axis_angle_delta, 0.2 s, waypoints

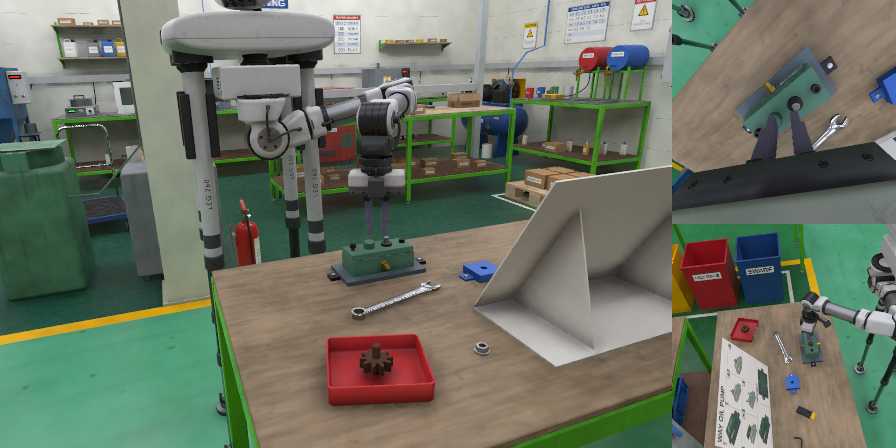R 594 149 98, 0 1 -100, 44 90 1, 19. Base. Camera 1435 -237 414, -90 31 -31, 34 94 -3

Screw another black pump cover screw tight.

position: 0.0 -1.4 0.0; rotation: -0.01 -0.01 1.00 28.4
base: 0.0 0.0 0.0
